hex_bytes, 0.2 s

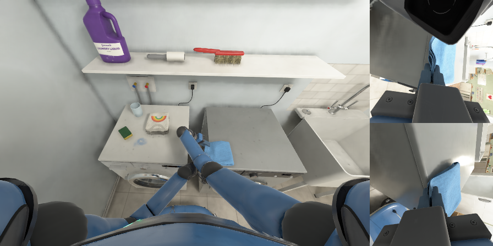R 160 771 433, 79 61 -6, 61 -79 -5, 9. L 152 771 326, 69 48 55, 59 -81 -4, 9. Base. Camera 787, 0 77 63, 100 0 0

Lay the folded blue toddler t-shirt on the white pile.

7FB82E7DD800800800EDF8168357E9800800800ED9800800800
